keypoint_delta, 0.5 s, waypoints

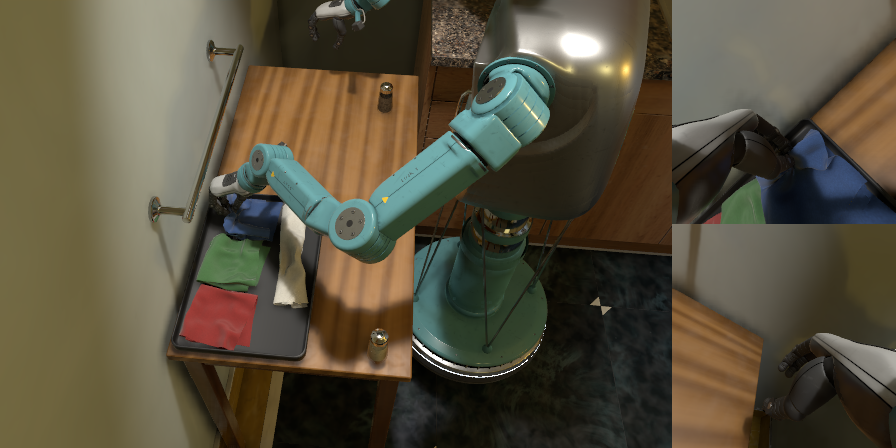R -27 985 1331, -13 99 6, -88 -14 45, 45, tips 15 16 124, 21 77 125, 4 77 125. L -236 1064 825, -3 100 0, 99 3 -13, 0, tips 15 -45 123, 22 -56 125, 4 -55 124. Base. Camera 1107, 0 81 59, 100 0 0

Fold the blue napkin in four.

R500500500496500502504501498t500500500i500499500m500499500 L515461498504499501504499500t503482491i498515493m501505498 B500500500
